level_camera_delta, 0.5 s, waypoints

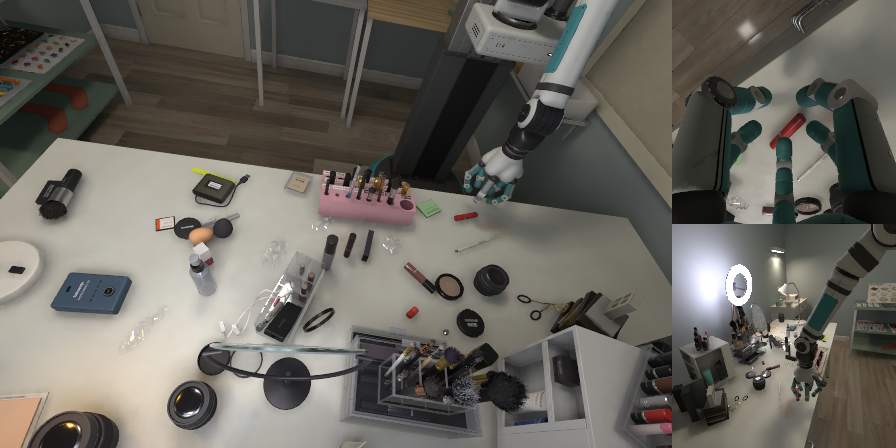R 511 596 602, 0 100 1, -1 1 -100, 48, tips 0 -32 146, 30 -10 147, 19 26 146, -18 26 147, -30 -10 147. Base. Camera 661, 12 80 59, 99 -14 0

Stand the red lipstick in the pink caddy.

R512511488500500500500t500500500i500500500m500500500r500500500l501501499 B500500500
